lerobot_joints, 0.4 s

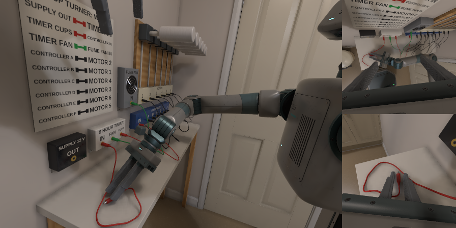R joints 79 14 -95 103 -130 48 40, 607 180 30, 34 61 -72, 88 -48 1, 25. L joints -31 144 57 83 150 -76 41, 594 164 514, 18 -49 -85, 0 -87 50, 128. Torso joints 661. Base. Camera 336 510 403, 31 -92 -25, -93 -34 10
{"right_j1.pos": 78.7, "right_j2.pos": 14.3, "right_j3.pos": -94.6, "right_j4.pos": 103.5, "right_j5.pos": -129.5, "right_j6.pos": 48.2, "right_j7.pos": 39.8, "right_grip.pos": 19, "left_j1.pos": -31.3, "left_j2.pos": 143.9, "left_j3.pos": 57.4, "left_j4.pos": 82.6, "left_j5.pos": 149.8, "left_j6.pos": -76.4, "left_j7.pos": 40.8, "left_grip.pos": 100, "t1.pos": 661.1, "forward.pos": 0.0, "left.pos": 0.0, "turn_left.pos": 0.0}

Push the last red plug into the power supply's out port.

{"right_j1.pos": 78.2, "right_j2.pos": 14.7, "right_j3.pos": -95.7, "right_j4.pos": 103.1, "right_j5.pos": -130.7, "right_j6.pos": 45.8, "right_j7.pos": 40.0, "right_grip.pos": 19, "left_j1.pos": -31.2, "left_j2.pos": 144.0, "left_j3.pos": 57.5, "left_j4.pos": 82.2, "left_j5.pos": 149.9, "left_j6.pos": -76.8, "left_j7.pos": 40.8, "left_grip.pos": 100, "t1.pos": 658.6, "forward.pos": 0.0, "left.pos": 0.0, "turn_left.pos": 0.0}
